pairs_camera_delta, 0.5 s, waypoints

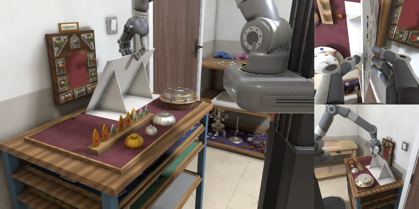R -119 -243 1310, -22 87 44, -84 -40 36, 30, tips 0 -30 175, 30 24 177, 0 24 178, -30 24 177. Base. Camera 486, 0 -94 -34

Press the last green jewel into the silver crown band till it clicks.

position x=+15 y=-42 z=-25 grip=+4 thumb thumb_x=+0 thumb_y=-1 thumb_z=+1 index index_x=+0 index_y=+4 index_z=+1 middle middle_x=+0 middle_y=+3 middle_z=+0 ring ring_x=+0 ring_y=+4 ring_z=+1 | base forward=+0 left=+0 turn_left=+0.0
